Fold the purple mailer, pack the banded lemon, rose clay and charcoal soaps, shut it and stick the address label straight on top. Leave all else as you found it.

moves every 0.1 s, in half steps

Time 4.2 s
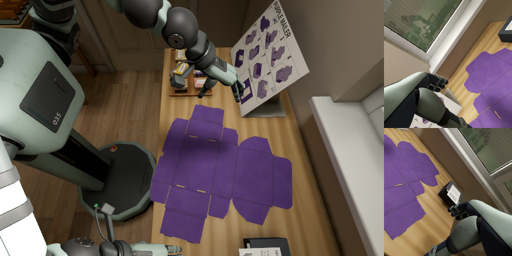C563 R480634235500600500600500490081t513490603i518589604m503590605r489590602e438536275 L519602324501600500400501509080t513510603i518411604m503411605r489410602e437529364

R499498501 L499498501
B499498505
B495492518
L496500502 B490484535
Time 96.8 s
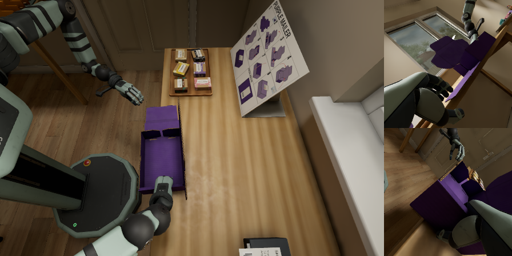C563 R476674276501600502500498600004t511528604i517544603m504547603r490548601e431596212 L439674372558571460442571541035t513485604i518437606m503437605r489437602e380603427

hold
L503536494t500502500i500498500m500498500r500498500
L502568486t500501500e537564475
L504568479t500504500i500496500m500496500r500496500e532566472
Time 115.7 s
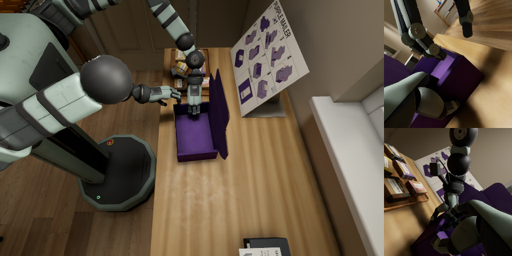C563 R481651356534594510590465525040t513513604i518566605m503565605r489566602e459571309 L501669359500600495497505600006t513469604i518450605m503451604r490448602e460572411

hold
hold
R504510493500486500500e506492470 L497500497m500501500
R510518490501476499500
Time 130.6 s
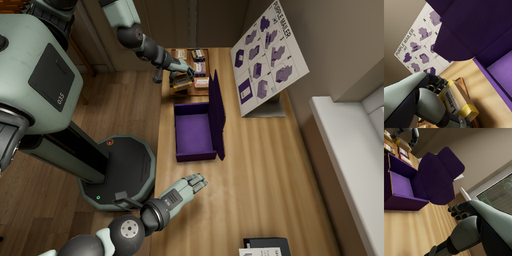C563 R496636270524595521573468561081t512490603i518590604m503590605r489590602e406586213 L491644373504600501406504467072t513503605i518417606m503418605r489417602e442538388

L518502399500520500500e513520449
L521504393500518500500
L522506392500518500500
L524508393497518500500
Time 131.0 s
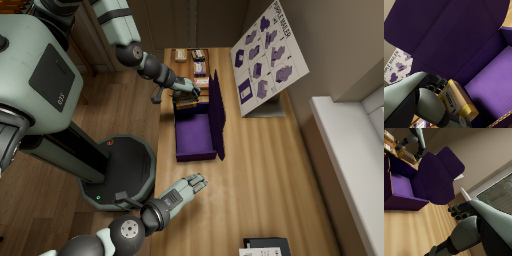C563 R496636270524595521573468561081t512490603i518590604m503590605r489590602e406586213 L495645350503600501402504481072t513503605i518417606m503418605r489417602e444543376

L525508395497516500500e526544458
L524508399499516499500e535554472
L514504439e525540485
L504500479500504500500
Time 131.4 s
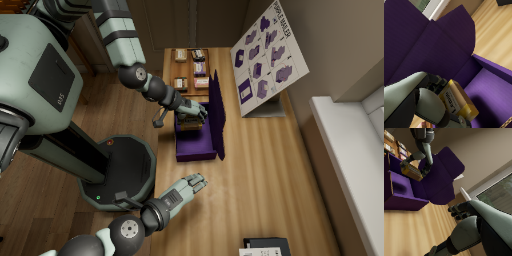C563 R496636270524595521573468561081t512490603i518590604m503590605r489590602e406586213 L500647331503600500400503491072t513503605i518417606m503418605r489417602e449551369

hold
L497496503499500499500
hold
L500502503t498485501m501506501r500503500
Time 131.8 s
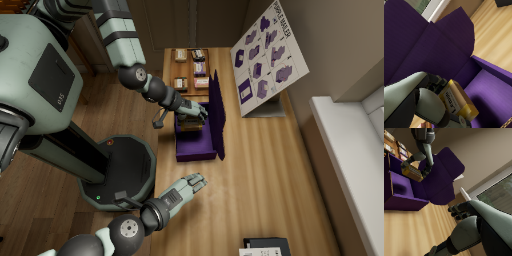C563 R496636270524595521573468561081t512490603i518590604m503590605r489590602e406586213 L500647330504600500400504492072t513503605i518417606m503418605r489417602e449552369

L506528503e523534505
L513554504e537558505
L513564504e537564502
L509556503e530558501
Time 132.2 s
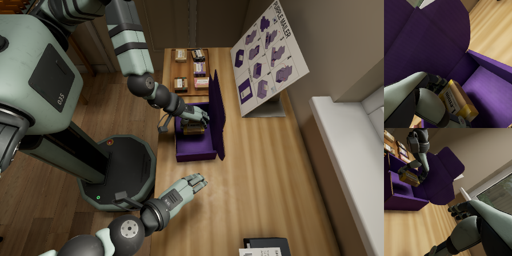C563 R496636270524595521573468561081t512490603i518590604m503590605r489590602e406586213 L503656331503600500400503492072t512502605i518417606m504417606r489417602e455561370

L501550501e521550498
L499544501
L496542502
L497540503t499489501i499504501m500505500e513540495
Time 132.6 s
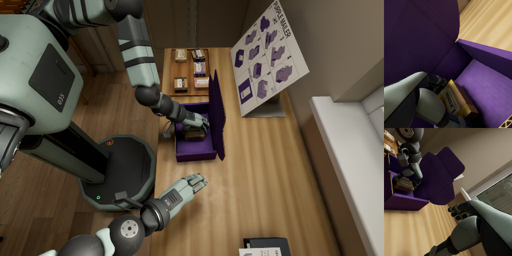C563 R496636270524595521573468561081t512490603i518590604m503590605r489590602e406586213 L503667331504600500400504492072t512502605i518417606m504417606r489417602e458569369

L499526501t500496500i500501500m500502500r500501500e510530501
Lt500501500i500499500m500499500r500499500e504514501
hold
Li500499500m500499500r500498500
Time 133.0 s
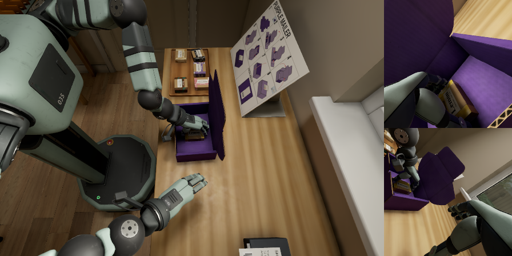C563 R496636270524595521573468561081t512490603i518590604m503590605r489590602e406586213 L503670331504600500400504492076t512505604i518415606m504416606r489416602e459573370

Lt500500501i500499500m500499500
Lt500502500i500498499m500497500r500497500
Lt500506499i500497499m500495500r500495500
Lt500506498
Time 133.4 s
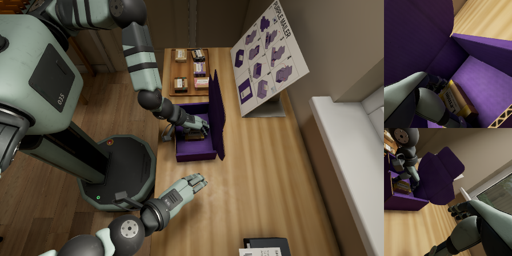C563 R496636270524595521573468561081t512490603i518590604m503590605r489590602e406586213 L503670331504600500400504492080t512509604i518414605m503412606r489411602e459573370

Lt500503499i500496499m500497500
hold
hold
hold
hold
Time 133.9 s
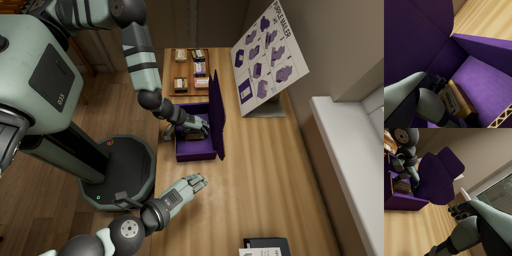C563 R496636270524595521573468561081t512490603i518590604m503590605r489590602e406586213 L503670331504600500400504492080t512510603i518411604m503411606r489410602e459573370

L496462502
L494424503
L493404507
L491412516
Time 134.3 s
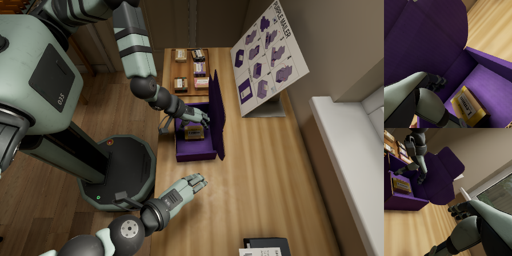C563 R496636270524595521573468561081t512490603i518590604m503590605r489590602e406586213 L502655331504600500400504492080t512510603i518411604m503411606r489410602e457563373

L484432543
L477454574
L472470594
L470478599e490472589
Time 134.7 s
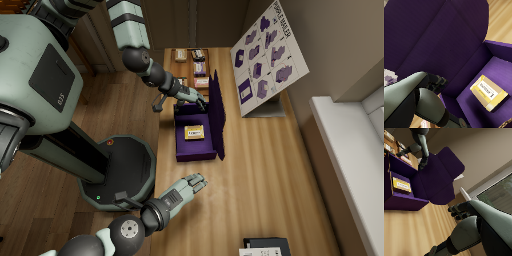C563 R496636270524595521573468561081t512490603i518590604m503590605r489590602e406586213 L498646347504600500400504492080t512510603i518411604m503411606r489410602e453552386

L470484599501502501500
L473484598
L483486600
L496486598499500501500
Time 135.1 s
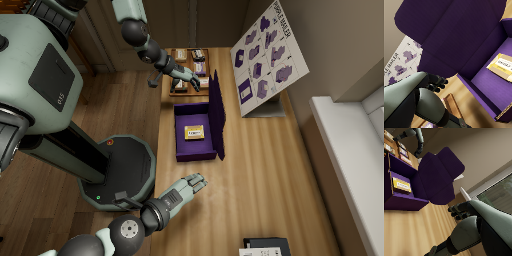C563 R496636270524595521573468561081t512490603i518590604m503590605r489590602e406586213 L494643367503600501400503493080t512511603i518411604m503411606r489410602e449548405

L516490597500502503500
L535494594500504503500
L554496586500504503500
L563498579e486532561
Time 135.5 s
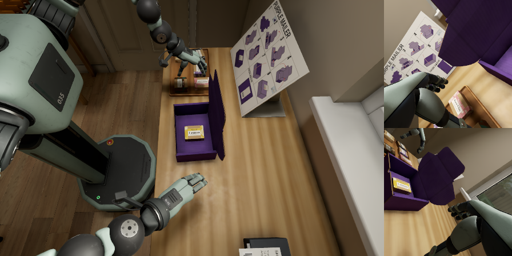C563 R496636270524595521573468561081t512490603i518590604m503590605r489590602e406586213 L503642386501600500400501495080t512510603i518411604m503411606r489410602e443551425

L569500573500504503500
L564500569
L538500544500502500500
L513498515
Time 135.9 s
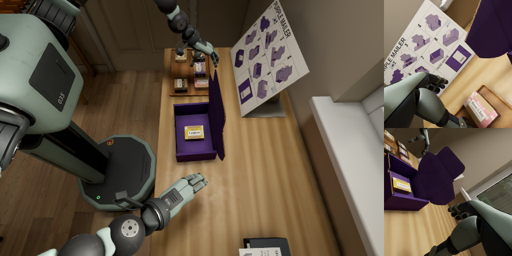C563 R496636270524595521573468561081t512490603i518590604m503590605r489590602e406586213 L514642397500600500400500497080t512510603i518411604m503411606r489410602e442556432

L500498503
hold
L497504500
L499534499
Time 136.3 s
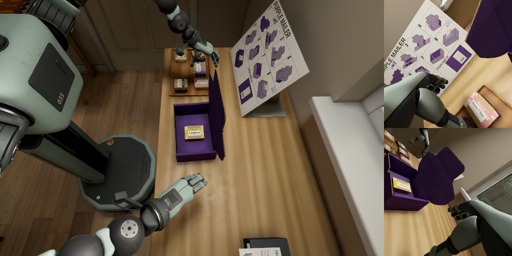C563 R496636270524595521573468561081t512490603i518590604m503590605r489590602e406586213 L514643397500600500400500497080t512510603i518411604m503411606r489410602e442556432

L500566497500500497500
L500582497500500494500
L499582499500498494500
L499568499
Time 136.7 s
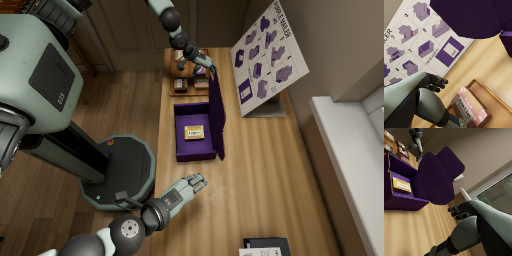C563 R496636270524595521573468561081t512490603i518590604m503590605r489590602e406586213 L514660397503600501400503496080t512510603i518411604m503411606r489410602e448564430

L497552500
L497542500
L497538500
L499524501499500499500
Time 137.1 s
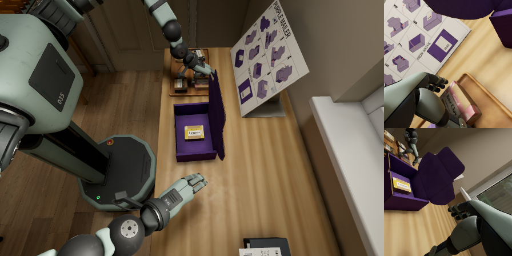C563 R496636270524595521573468561081t512490603i518590604m503590605r489590602e406586213 L514669396503600501400503496080t512510603i518411604m503411606r489410602e451570429

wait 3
L497498500
hold
L497498500
hold
hold
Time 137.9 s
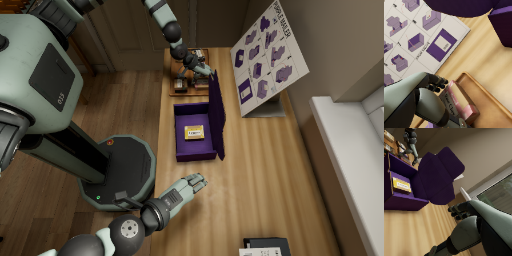C563 R496636270524595521573468561081t512490603i518590604m503590605r489590602e406586213 L514669396503600500400503496080t512510603i518411604m503411606r489410602e452571429

Lt500494501i500504501m500501499r501502500
Lt500491501i500508501m500505499r501506500
Lm500508500r500509500
Lt500499500i500506500m500506500r500505500
Li500501500m500506500r500505500
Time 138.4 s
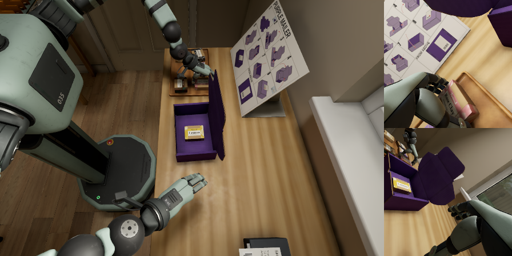C563 R496636270524595521573468561081t512490603i518590604m503590605r489590602e406586213 L514669396503600500400503496074t512505604i518418605m503417605r489418602e451571429

Lt500493501i500502500m500501500r500506500
Lt500486502i500504501m500501501
Lt500480501i500508501m500502500r500502500
L499492501i500509501m500503500r500503501
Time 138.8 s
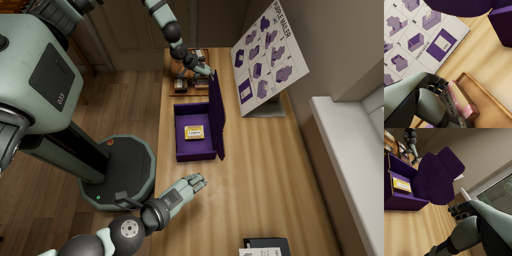C563 R496636270524595521573468561081t512490603i518590604m503590605r489590602e406586213 L514669396503600500400503496072t512504604i518419605m503418605r489419602e452571429

L499466501t500482501m500504500e490486507
L500438500
L497422497r500503500
L487422490
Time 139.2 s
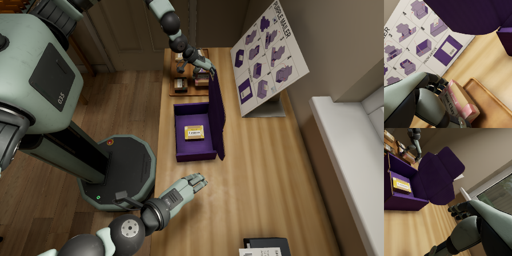C563 R496636270524595521573468561081t512490603i518590604m503590605r489590602e406586213 L514659396504600500400504496072t512503604i518419605m503418605r489419602e448565431

L469430474
L452444458500498500500
L437458441
L431472433501496501500
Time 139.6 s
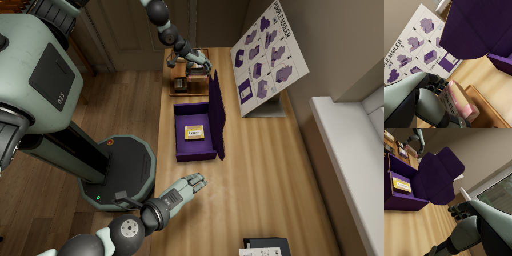C563 R496636270524595521573468561081t512490603i518590604m503590605r489590602e406586213 L505647388504600500400504495072t512503604i518419605m503418605r489419602e444555428

L437482424501496501500
L447486417500496500500e523476420
L462490409e525484409
L480496404500498500500e527492399
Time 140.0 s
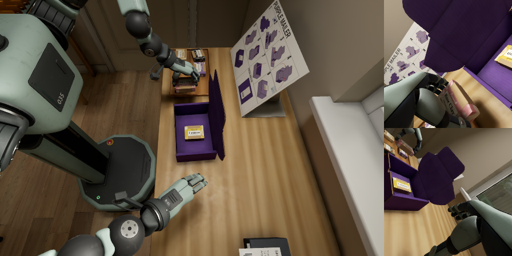C563 R496636270524595521573468561081t512490603i518590604m503590605r489590602e406586213 L494644370504600500400504493072t512503604i518419605m503418605r489419602e448549412

L498500400e525502395
L510504399e522512400
L515506402e518520407
L518506402
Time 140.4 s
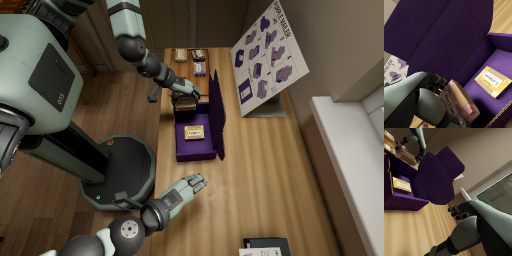C563 R496636270524595521573468561081t512490603i518590604m503590605r489590602e406586213 L495645348503600500400503492072t512503604i518419605m503418605r489419602e453551390

L520506403t499483501r501504501
L521504402
L521504402
L518504407i499509501r500503500
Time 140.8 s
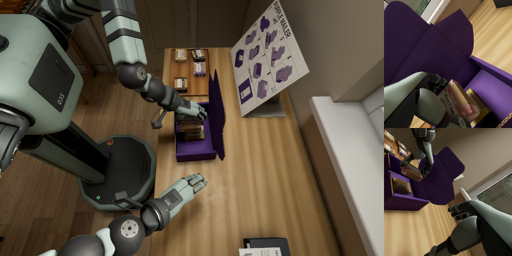C563 R496636270524595521573468561081t512490603i518590604m503590605r489590602e406586213 L500646327503600500400503492072t512503604i518419605m503418605r490419602e453556372

L510502443
hold
hold
hold
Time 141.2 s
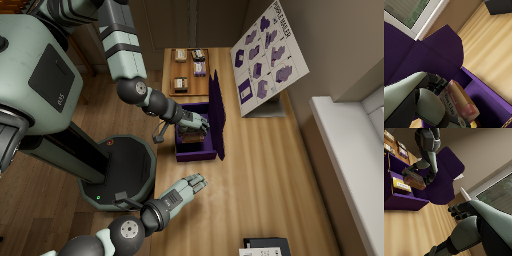C563 R496636270524595521573468561081t512490603i518590604m503590605r489590602e406586213 L501647320503600500400503492072t512503604i517419605m503418605r489418602e452559366

hold
hold
L507524487e515540490
L513552477e526572484
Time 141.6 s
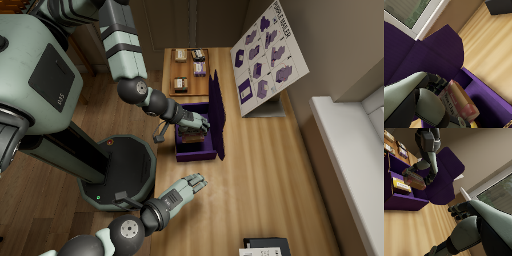C563 R495636270524595521573468561081t512490603i518590604m503590605r489590602e406586213 L502648319504600500400504492072t512503604i517419605m503418605r489418602e453562365

L512564478e526580484
L508556488e520568491
L501550496e514558494
L499546499e510550495
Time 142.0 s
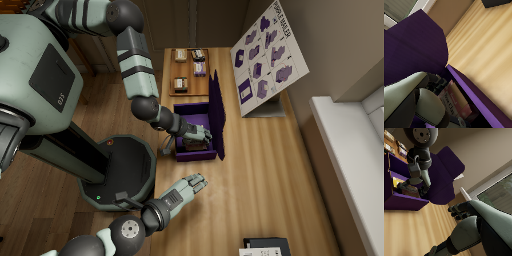C563 R496636270524595521573468561081t512490603i518590604m503590605r489590602e406586213 L504661315503600501400503492072t512503604i517419605m503418605r489418602e458576363

L497542500e508546497
L499540501t499487501i500507501m500503500e507544498
L499524501t500496500i500502500m500501500r500501500e504530498
L497508503t500501500i500499500m500499500r500499500
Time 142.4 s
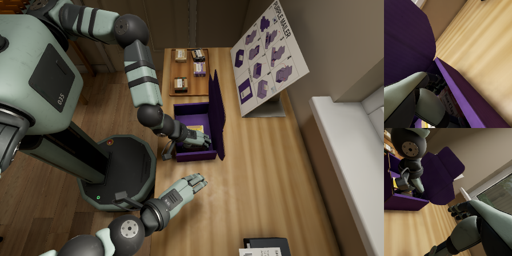C563 R496636270524595521573468561081t512490603i518590604m503590605r489590602e406586213 L504670315503600501400503492072t512504604i518419605m503418605r489418602e459584363

hold
Lt500501500i500499500m500499500r500499500
Lm500499500r500499500
Lt500502500i500497500m500497500r500497500
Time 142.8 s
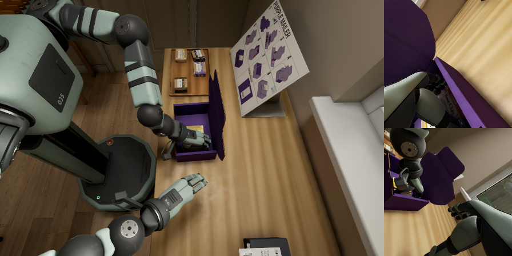C563 R496636270524595521573468561081t512490603i518590604m503590605r489590602e406586213 L504670315503600500400503492076t512506604i518417605m503417605r489417602e459584363

Lt500506499i500495500m500494500r500494500
Li500494499m500494500
Lt501503499i500497499r500496500
Lt501501500
